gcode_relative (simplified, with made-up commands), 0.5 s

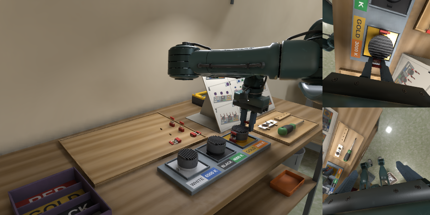R 399 -119 312, 0 0 -100, 0 -100 0, 110. L 349 279 55, 1 0 -100, 71 71 0, 21. Base. Camera -494 521 447, 93 7 -37, 8 -100 1

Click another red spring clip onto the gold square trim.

T2 G91 G1 X-0.8 Y0.5 Z-16.2 A0.3 B0.4 C0.0 S0.5
